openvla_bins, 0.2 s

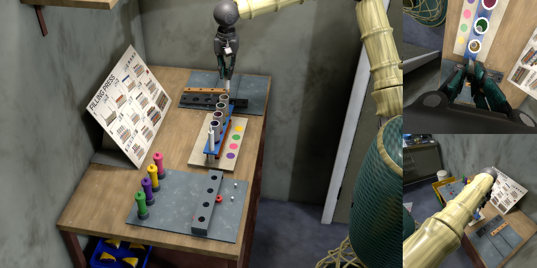R 93 -229 1612, 4 75 65, -97 -13 22, 15. Camera 1140, -3 -75 -66

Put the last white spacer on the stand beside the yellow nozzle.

129 143 141 128 128 128 24
